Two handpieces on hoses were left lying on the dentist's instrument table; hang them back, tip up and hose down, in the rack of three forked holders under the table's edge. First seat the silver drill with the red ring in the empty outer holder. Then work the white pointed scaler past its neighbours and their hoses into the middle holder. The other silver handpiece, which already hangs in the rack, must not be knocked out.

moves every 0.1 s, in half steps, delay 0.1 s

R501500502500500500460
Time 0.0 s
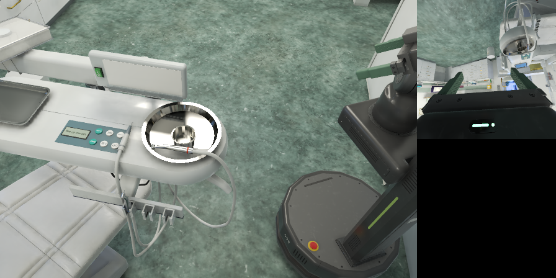C550 R597612404440565547440502420110e670543454

R499500502498502501460
R494504502496504501460
R485508500490506501500
R477512498486510502460
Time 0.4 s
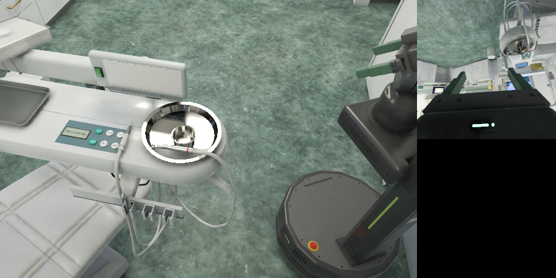C550 R595613404441566546437498422075e670543453

R468516499480514504460
R460520497474518503460
R455522496472520504476
R453522495472520504500
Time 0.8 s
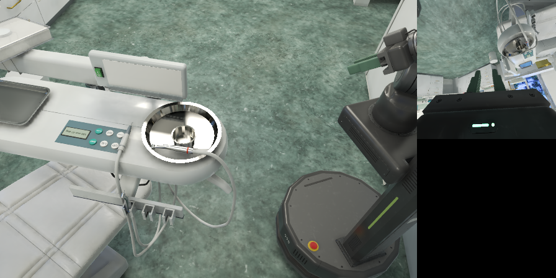C550 R586618403445573541427482434020e669543448

R453522495470520505500
R453522495468520505500
R453522497470520505500
R453520495470522505500
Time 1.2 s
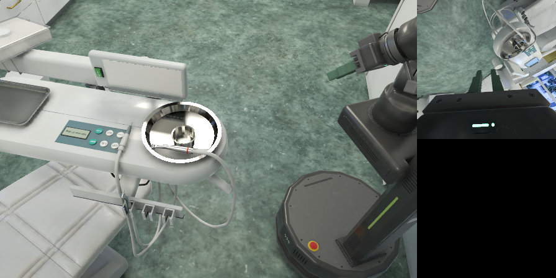C550 R575623402449580532419467452020e667543443

R453520495471522506500
R455520494471520506500
R453520495470520505500
R453518495470522505500
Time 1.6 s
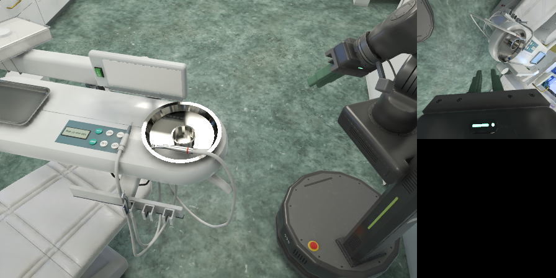C550 R566627400450584523415456472020e663543438

R453520495470522505500
R452518493470520505500
R453518495470520505500
R453518495470522505500
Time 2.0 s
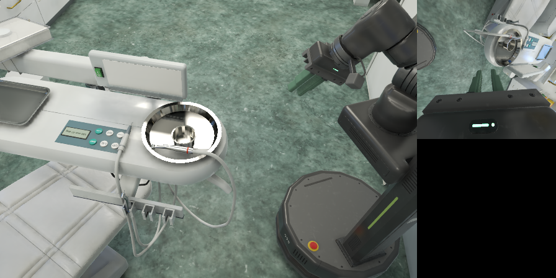C550 R555631399450586512413450496020e657543433

R453518495470522505500
R453518495471520506500
R451518496471520506500
R453518495470522505500
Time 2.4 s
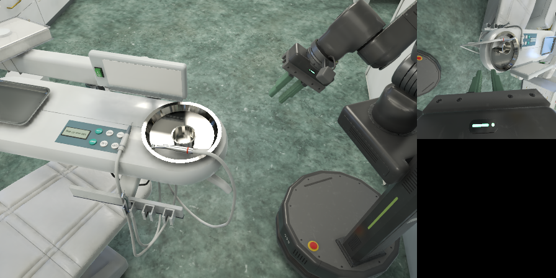C550 R544636397448585501417449522020e650544430

R453518495470522505500
R451516496470522505500
R451518496470522505500
R451518496470522505500
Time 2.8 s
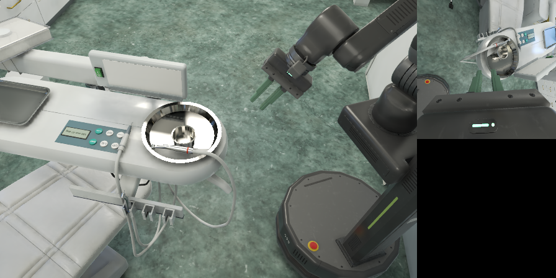C550 R533640396445583491424454546020e641546427

R451518496472522504500
R451520496473524502500
R449520496477526498500
R449522498480526495500
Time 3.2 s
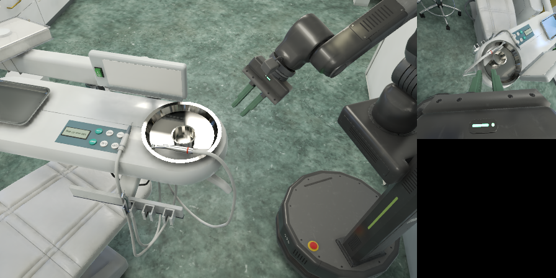C550 R522644394442580485435465567020e632549424

R452522499483528492500
R452524501488530489500
R454524501491530484500
R456526500492530481500
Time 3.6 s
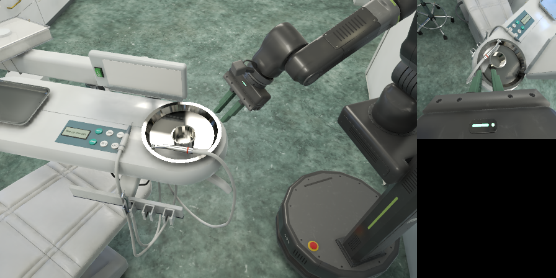C550 R510650394447584490451479585020e620555419

R456526500494530481500
R456526500496530480500
R457526502494532481500
R459528502494532481500
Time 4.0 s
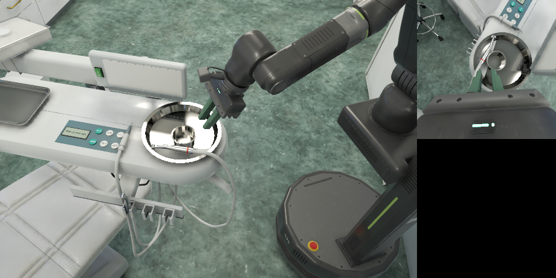C550 R501656394458591497467488594020e607563414

R458528500494530481500
R456528498494530481500
R456528500494530481500
R458530500494530481500
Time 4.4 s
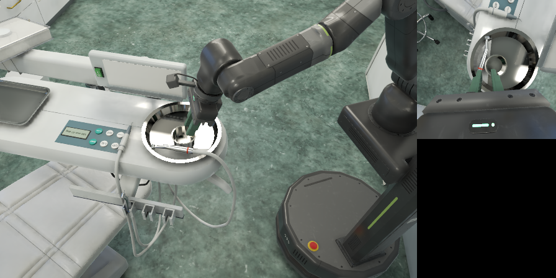C550 R490663393473596502491496600020e594575411

R458532500494530481500
R458532498494530481500
R462528499495528483500
R468524499496524487500
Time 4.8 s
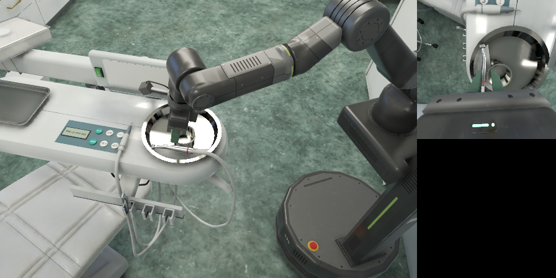C550 R481670393488599502512499599020e580593408

R475518499497518488500
R481514499498514492500
R490508501499508496500
hold
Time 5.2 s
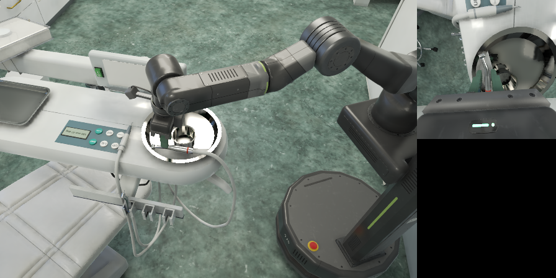C550 R478673392493600502521499598020e573605407

hold
R502498501
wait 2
R503498503
hold
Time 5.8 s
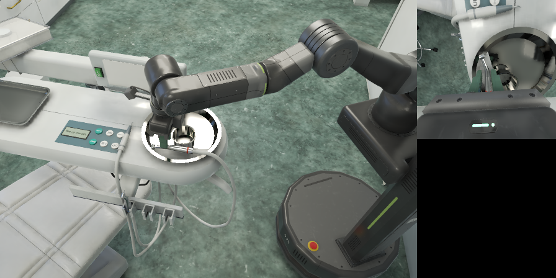C550 R478673392493600502521500598020e573605407

hold
hold
R502502501
R502508501
R502514501
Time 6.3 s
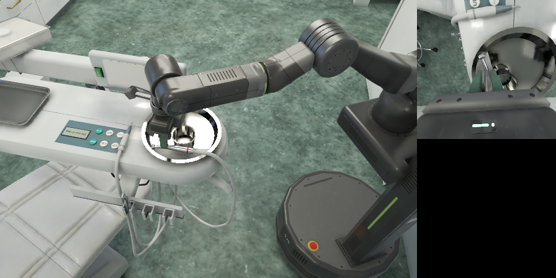C550 R478674392493600502521500598020e573605407

R502518501
R502518501
R502518501
R502516501
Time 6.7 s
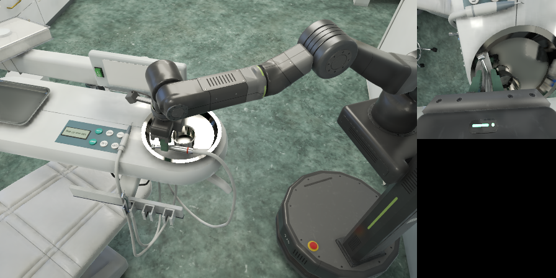C550 R478677392493600502521500598020e573606407

R502512501
hold
hold
R502498501500500500480
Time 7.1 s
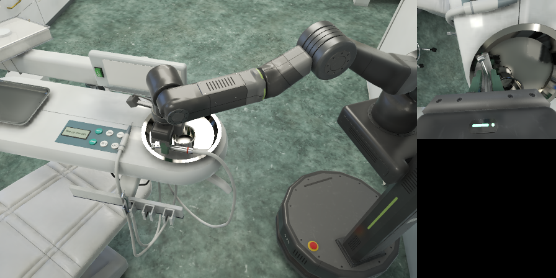C550 R478679392493600502521500598020e572606407

hold
hold
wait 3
R502494501
R502486501
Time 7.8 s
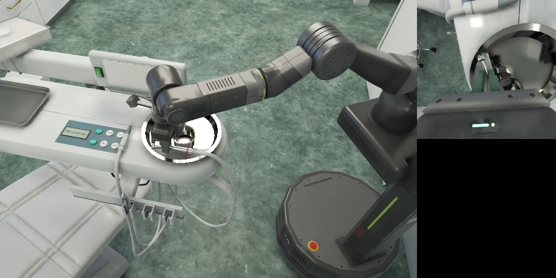C550 R478679392493600502521499598012e572606407

R503476495499500502500
R506466486500500506500
R513456471503502512500
R517454458505502517500
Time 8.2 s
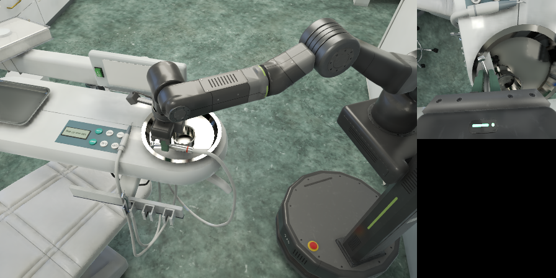C550 R479673389488599503521500598012e576601405

R517458443507500523500
R516464435508500527500
R510474435509502531500
R502480437509502533500
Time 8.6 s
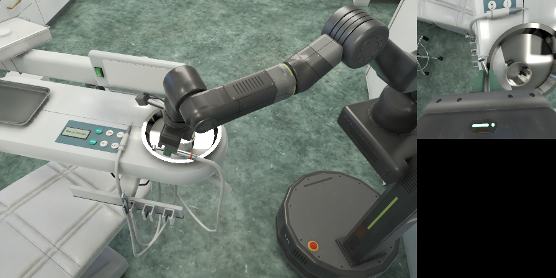C550 R481665375469595509522498597012e586591398

R497488440510502535500
R494492443510502535500
R494504450510502535500
R493514460510502535500
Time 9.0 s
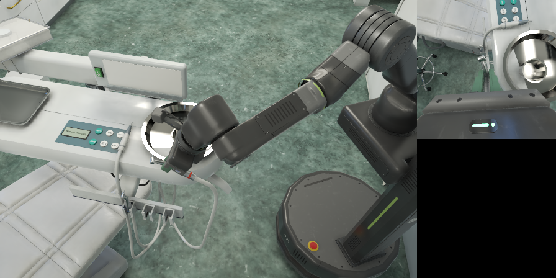C550 R480664364449584516525496597012e591590390

R494526473508500535500
R494534481508500533500
R494542487509500533500
R493546490510502535500
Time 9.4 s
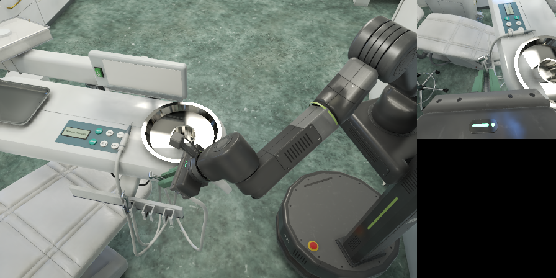C550 R478672357428565523527495596012e591594385

R493546492510502535500
R496546493508500535500
R495546497508500535500
R494546500510502535500
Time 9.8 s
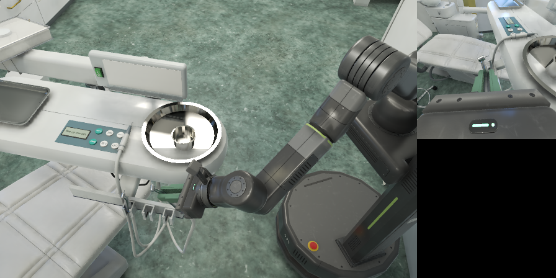C550 R477682355416546527529495596012e587604382

R494546502510502535500
R495546506508500535500
R495544510508500535500
R495544510510500535500
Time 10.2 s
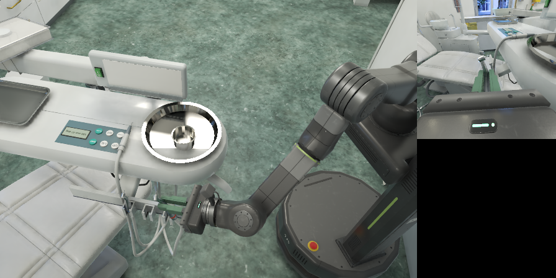C550 R476692356407521531531496595012e581620380

R496544509509502533500
R498540509509502531500
R498530507507500523500
R500520506504500515500
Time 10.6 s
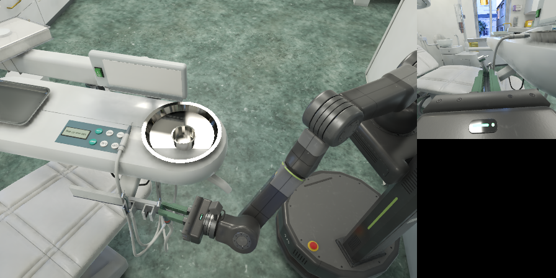C550 R474702357406496533533497594012e576639380

R501506504503500510500
hold
hold
R501498504
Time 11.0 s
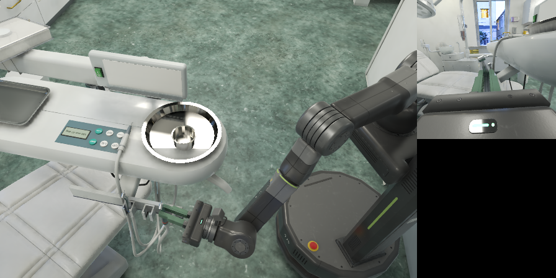C550 R474703357406491533533497594012e576642380

hold
hold
hold
hold
